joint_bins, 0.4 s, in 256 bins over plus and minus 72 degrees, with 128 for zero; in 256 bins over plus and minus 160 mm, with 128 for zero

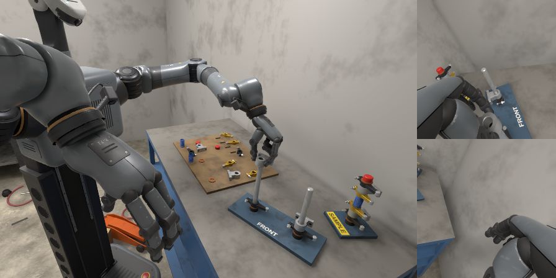R joints 58 88 -32 105 -98 79 -146, 548 -257 331, 0 0 -100, 100 0 0, 96, tips 17 -13 122, 29 106 123, 6 107 125, -18 107 121. L joints 73 76 -69 109 78 -55 53, 635 193 217, -9 -20 -98, -99 10 7, 13, tips 16 -25 123, 25 -65 125, 6 -45 63, -14 -42 56. Torso joints 687. Base. Camera 743 -440 586, -38 81 -44, 90 44 3

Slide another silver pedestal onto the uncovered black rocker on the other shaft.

128 128 128 128 128 128 128 255 128 128 128 128 128 128 128 128 128 128 128 128 126 128 127 128 126 130 128 0 128 128 128 128 128 128 128 128 128 128 128 128 128 128 128 128
